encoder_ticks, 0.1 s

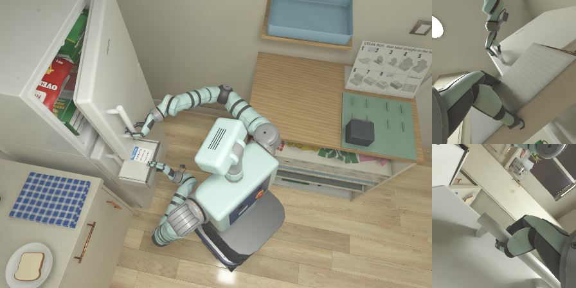R joints 84 27 -46 100 94 -34 -78, 451 183 1274, 66 74 -9, -75 67 0, 0, tips 15 35 102, 18 45 106, 5 36 101. L joints 16 28 -61 112 31 123 -143, 386 185 1004, 81 58 -1, 0 -1 -100, 70, tips 13 6 104, 17 -78 107, 4 -77 107. Torso joints 278. Base. Camera -192 285 2250, 33 -29 -90, -68 -73 -1
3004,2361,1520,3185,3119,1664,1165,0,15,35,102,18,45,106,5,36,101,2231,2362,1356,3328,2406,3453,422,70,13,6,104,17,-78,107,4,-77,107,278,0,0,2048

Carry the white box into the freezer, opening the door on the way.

2943,2436,1572,3278,3264,1620,1077,0,17,63,86,14,18,91,4,33,99,2232,2360,1356,3326,2401,3452,423,55,15,-28,105,17,-58,108,3,-63,105,278,0,0,2048
